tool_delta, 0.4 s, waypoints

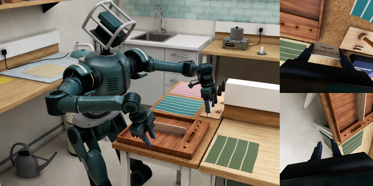R 40 637 1113, 34 90 27, 51 -42 75, 29. L 364 666 1493, 18 98 -9, 43 0 90, 79. Base. Camera 1642, 0 36 93, 100 0 0

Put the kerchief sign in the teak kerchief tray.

R500500500 L511357482500500500490 B500500500
